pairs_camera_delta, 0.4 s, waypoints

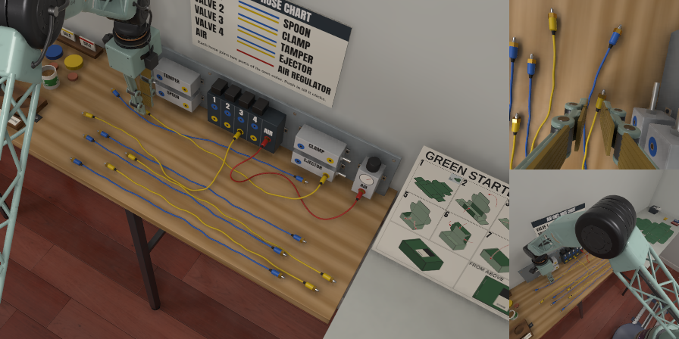R -310 -186 1566, -5 57 82, 51 -69 51, 22. Base. Camera 2098, 5 -57 -82

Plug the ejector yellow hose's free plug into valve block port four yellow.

position x=+8 y=-4 z=+3 rotation rx=-0.6 ry=+5.2 rz=+7.6 | base forward=+0 left=+1 turn_left=+0.0
